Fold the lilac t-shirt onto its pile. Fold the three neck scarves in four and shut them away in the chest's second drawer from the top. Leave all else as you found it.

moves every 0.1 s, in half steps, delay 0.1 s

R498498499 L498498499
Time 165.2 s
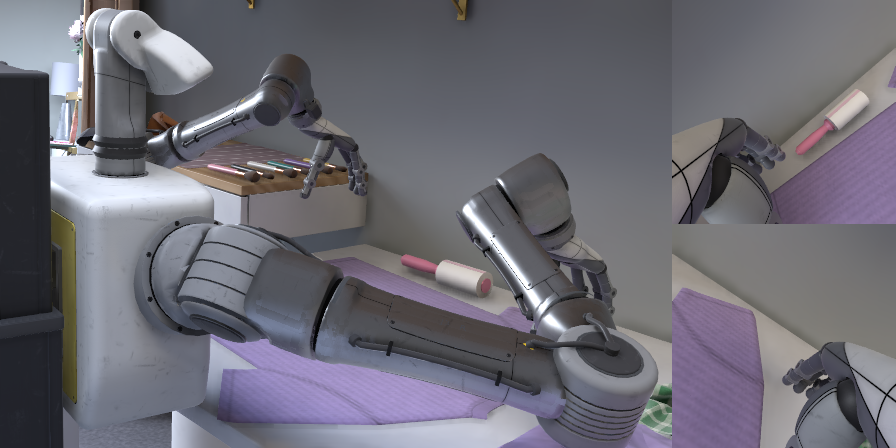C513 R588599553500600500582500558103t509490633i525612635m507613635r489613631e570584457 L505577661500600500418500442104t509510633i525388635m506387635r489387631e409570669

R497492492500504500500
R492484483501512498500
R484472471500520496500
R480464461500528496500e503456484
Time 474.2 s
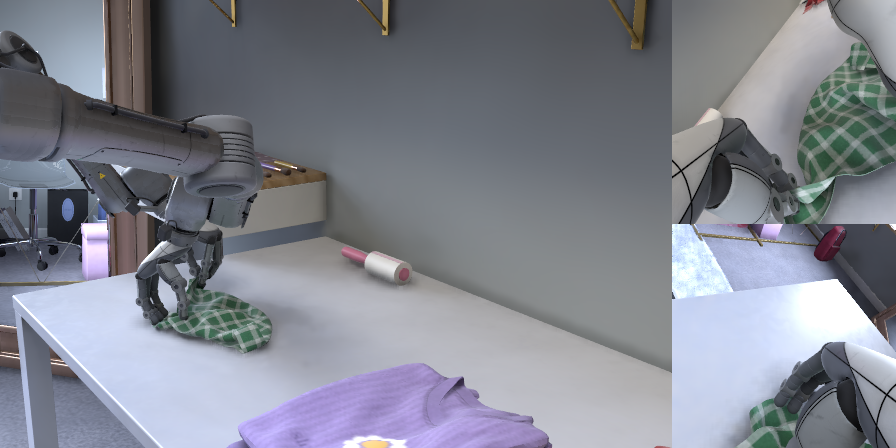C515 R416637615523597488414526543045t513519634i525579635m506582635r489584632e447546534 L425633656503600500402503520000t518452634i527445636m505452634r489449631e326524656

R451502497i501508501 Lt505462477
R453502497i501509501m500503501 Lt505462477
R453502497i501510501 Lt505462477
R451502497i501510501 Lt505462477
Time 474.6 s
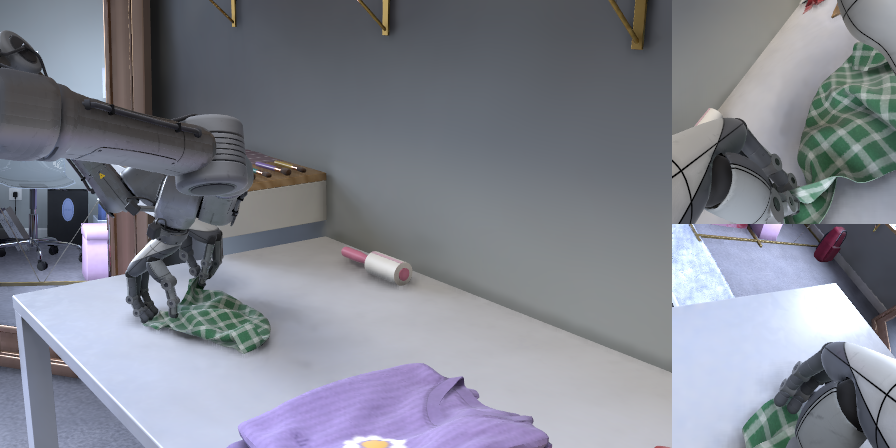C515 R410637618523597488413526543045t513519634i525579635m506582635r489584632e443547537 L425633656503600500402503520000t518453634i527445636m505452634r489449631e326524656

R451502497i501511501m500503501 Lt505462477
R450502498m500504500 Lt505462477
R453502497i501511500 Lt505462477
R453502497i501511500 Lt505462477
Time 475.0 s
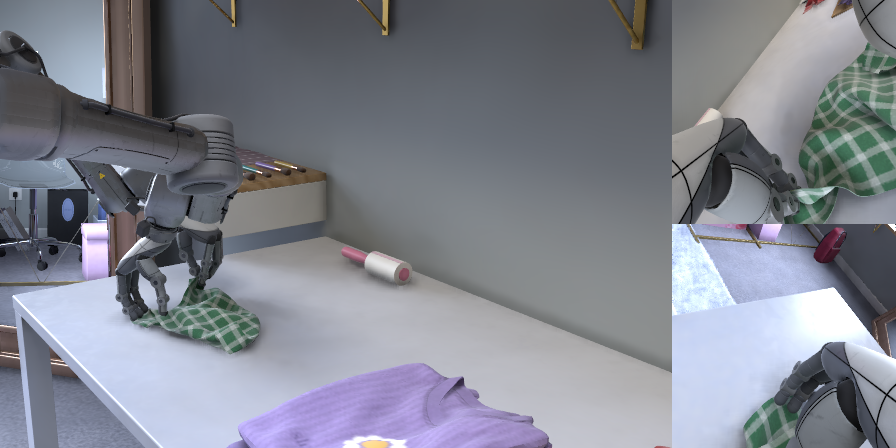C515 R405637620522597488413525543047t513519634i525582635m506584635r489584632e438547540 L425633656503600500402503520000t518453634i527445636m505452634r489449631e326524656

R453502497m500502501 Lt505462477
R453502495i501510501 Lt505462477
R456502494m500501501 Lt505462477
R461502491 Lt505462477
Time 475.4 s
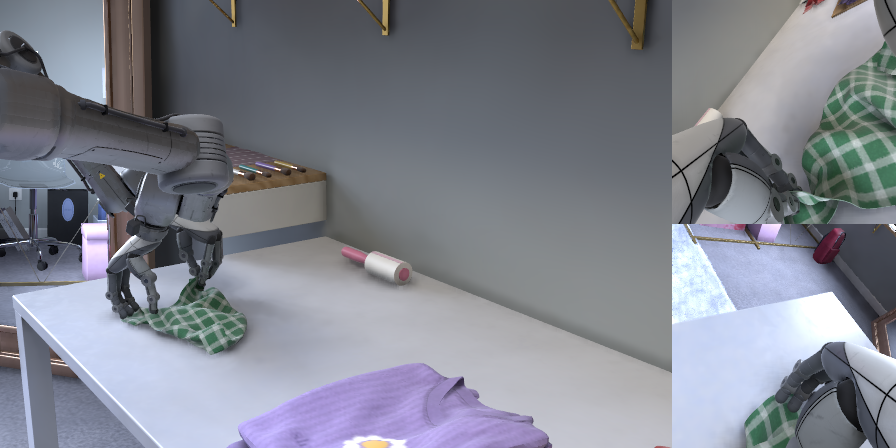C515 R400637622522597488413525543048t513519634i525584635m506584635r489584632e436547542 L425633656503600500402503520000t518453634i527445636m505452634r489449631e326524656

R466504489 Lt505462477
Lt505462477
Ri500508500 Lt505462477
Rm500501500 Lt505462477
Ri500508501 Lt505462477
Lt505462477
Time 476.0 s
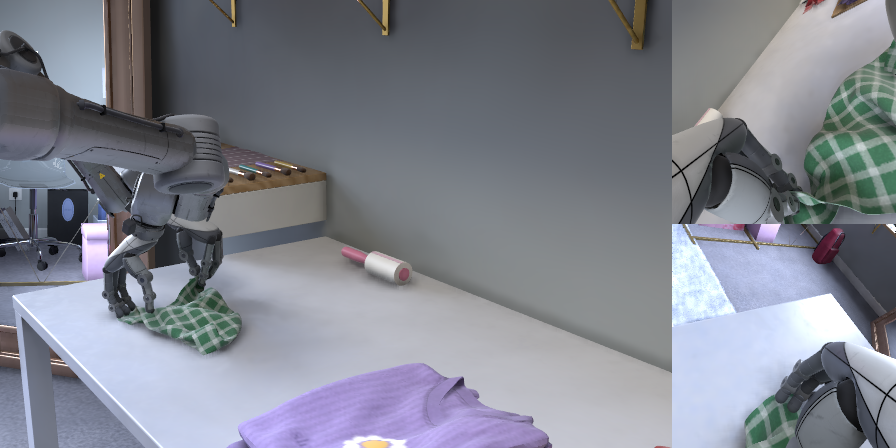C515 R399637623522597488413525543048t513519634i525583635m506583635r489584632e434548543 L425633656503600500402503520000t518453634i527445636m505452634r489449631e326524656

Lt505462477
Rm501500500 Lt505462477
Lt505462477
Lt505462477
Lt505462477
Rm499499500 Lt505462477
Lt505462477
Lt505462477
Lt505461477
Lt505461477
Lt505461477
Lt505461477
Lt505461477
Lt505461477
Ri500508500 Lt505461477
Lt505461477
Lt505461477
Lt505461477
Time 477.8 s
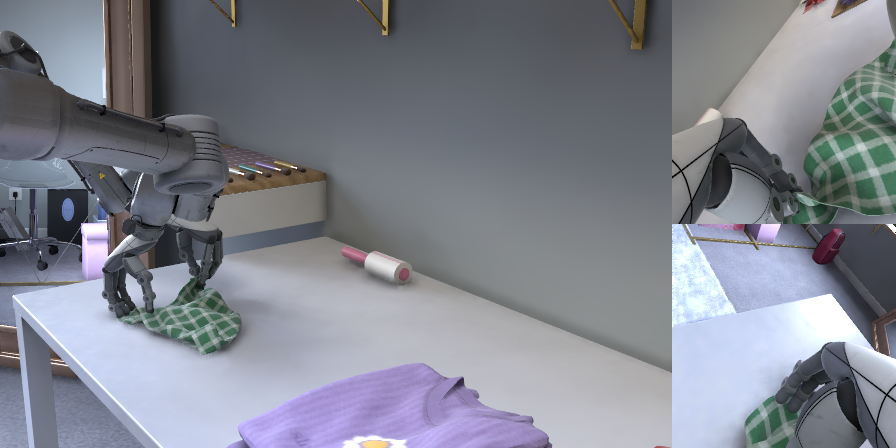C515 R399637623522597488413525543048t513519634i525583635m506583635r489584632e434548543 L425633656503600500402503520000t518453634i527445636m505452634r489449631e326524656

Lt505461477
Ri500508501 Lt505461477
Lt505461477
Lt505461477
Lt505461477
Lt505461477
Lt505461477
Lt505461477
Lt505461477
Ri501507501 Lt505461477
Lt505461477
Lt505461477
R476502484499496497500 L496506499499502502500t505461477
R476504484499498497500 L499506502t505461477
R476504484500500500500 L503506505497506501500t505461477
R475504481500502500500 L507506504497510501500t505461477e589526485
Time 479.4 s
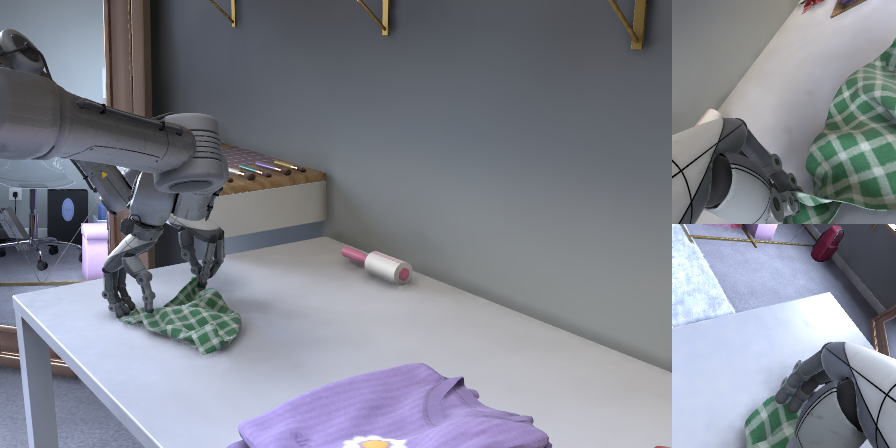C515 R399637623522597488414526545048t513519634i525583635m506583635r489584632e434547543 L426632658503600500402503521000t518453634i527445636m505452634r489449631e327524656

R475504481499504497500 L511502506497510501500t505461477
R478504482499504497500 L507502504497510501500t505461477
R478504482499504497500i501509501 L507500498497510501500t505461477
R478504482499506497500 L506504494495512503500t505461477
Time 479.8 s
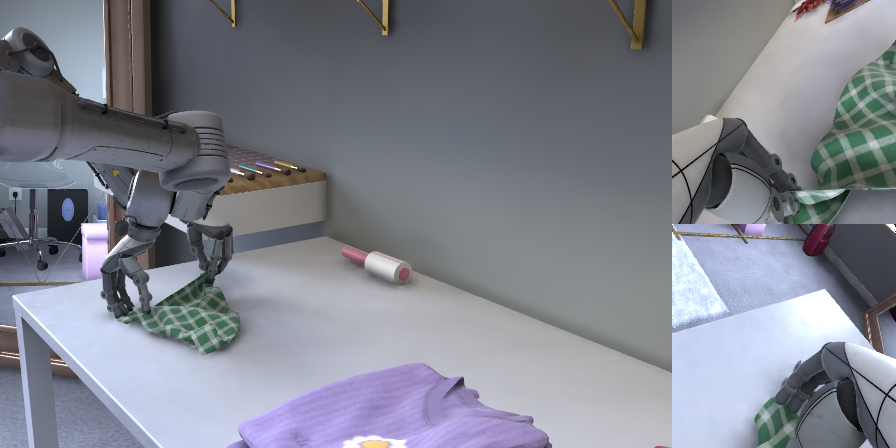C515 R398637622522597487417525550047t513519634i524582635m506583635r489584632e436546543 L430632661503600499404503529000t518453634i527445636m505452634r489449631e332523655

R480504483501506498500i502509501 L507502492495512503500t505461477
R483504486501506498500 L505504485495512503500t505461477
R483504486498506499500 L504506480492512504500t505462477
R482504486498506499500 L502508475492514504500t505462477
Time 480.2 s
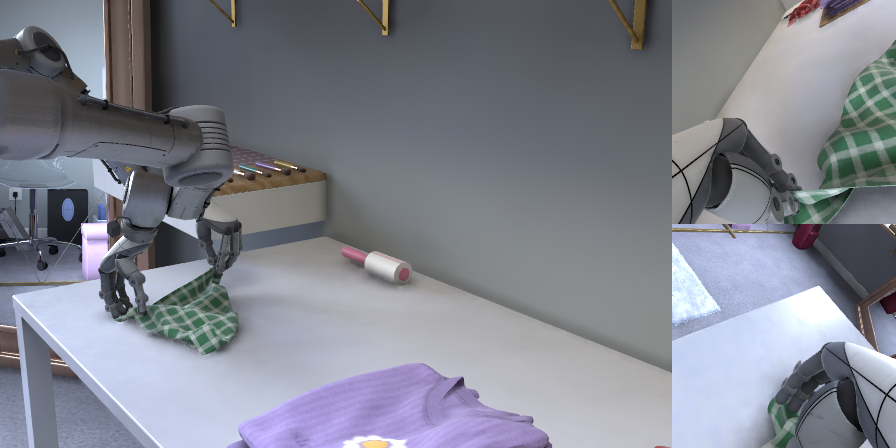C515 R396636621521597486421525556048t513519634i524583636m506583635r489584632e437544543 L434630666502600499407503536000t518453634i527445636m505452634r489449631e338522654

R482504486499504497500 L501510471491514503500t505462477
R483504486499504497500 L500514462490514505500t505461477
R485504487499506497500i502508500 L496514454488514505500t505461477
R489506488499504497500 L492514447488512505500t505462477e570574472
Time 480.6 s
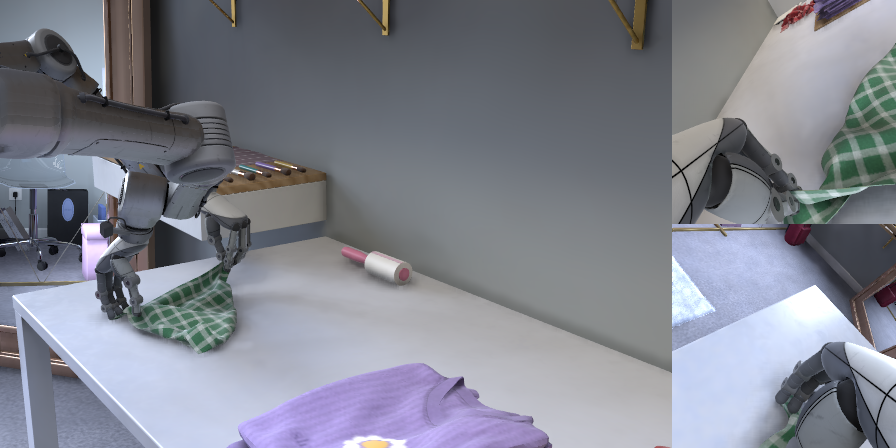C515 R395636620520597484424525560048t513519634i524583636m506583635r489584632e437543543 L438629670502600499409503542000t518453634i527445636m505452634r489449631e344523652

Ri503508500 L486518441488510505500t505461477
Ri502505500 Lt505461477
Lt505462477
Lt505462477
